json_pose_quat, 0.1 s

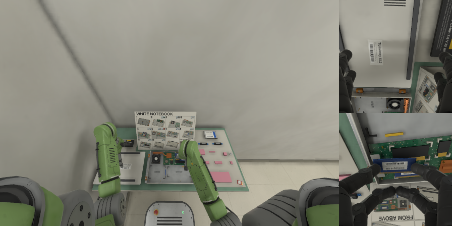R 413 -100 73, 26 -3 -96, 9 100 -1, 45, tips 19 -29 146, 18 31 147, -18 8 140, -18 -7 140. L 407 304 117, 0 0 -100, 100 0 0, 126, tips 18 74 147, 18 -74 147, -18 -74 147, -18 74 147. Base. Camera 111 1 822, 68 0 -74, 0 -100 0
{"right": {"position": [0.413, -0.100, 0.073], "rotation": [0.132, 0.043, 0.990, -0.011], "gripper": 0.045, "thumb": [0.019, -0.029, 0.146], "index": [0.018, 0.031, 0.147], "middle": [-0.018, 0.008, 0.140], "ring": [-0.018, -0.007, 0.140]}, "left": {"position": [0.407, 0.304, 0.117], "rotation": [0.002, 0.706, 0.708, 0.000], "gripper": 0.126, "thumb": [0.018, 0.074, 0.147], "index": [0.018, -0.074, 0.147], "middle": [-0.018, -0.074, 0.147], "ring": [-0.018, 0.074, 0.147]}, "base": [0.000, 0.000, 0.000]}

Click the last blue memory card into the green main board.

{"right": {"position": [0.406, -0.073, 0.067], "rotation": [0.132, 0.005, 0.991, -0.002], "gripper": 0.030, "thumb": [0.019, -0.018, 0.143], "index": [0.018, 0.014, 0.142], "middle": [-0.018, 0.016, 0.143], "ring": [-0.018, -0.015, 0.143]}, "left": {"rotation": [0.002, 0.706, 0.708, 0.001]}}
